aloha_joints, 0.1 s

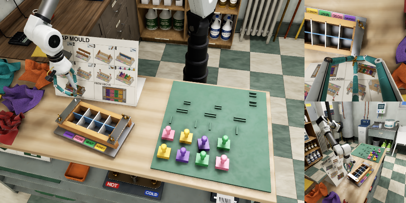R joints 52 140 -110 81 -45 55 -79, -99 -770 113, 0 0 -100, -100 0 0, 11, tips 0 -12 199, 8 4 200, -13 8 202. Torso joints 397. Base. Camera 708 -1007 914, -49 42 -76, 70 71 -6
[0.900, 2.448, -1.928, 1.419, -0.787, 0.961, -1.387, 0.06, 0.000, -0.012, 0.199, 0.008, 0.004, 0.200, -0.013, 0.008, 0.202, 0.397, 0.000, 0.000, 0.000]

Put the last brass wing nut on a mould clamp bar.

[0.915, 2.434, -1.952, 1.408, -0.791, 0.944, -1.387, 0.00, 0.000, -0.008, 0.198, 0.004, 0.001, 0.199, -0.010, 0.006, 0.200, 0.397, 0.000, 0.000, 0.000]
